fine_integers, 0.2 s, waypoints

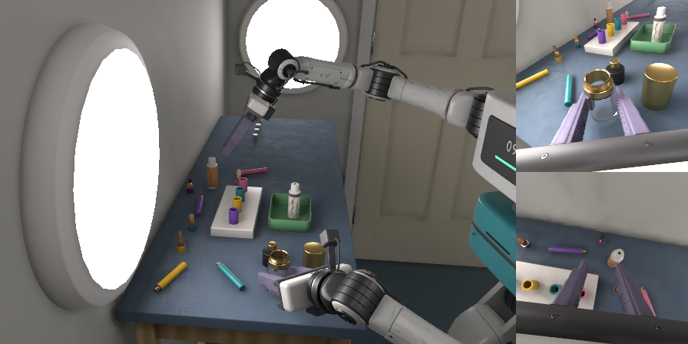R 629 -446 131, 51 -9 -85, -18 -98 0, 46. L 563 -26 26, 32 -85 -42, -93 -36 0, 43. Base. Camera 703 761 590, -12 -91 -40, -99 12 2
62851,-44584,13079,29699,-2677,8369,4571,56300,-2629,2575,18401,-12673,11732,4334,0,0,0

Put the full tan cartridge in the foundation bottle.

65694,-47429,12961,29438,-3217,8493,4571,56293,-2624,2613,18382,-12668,11736,3345,-8,-7,-3
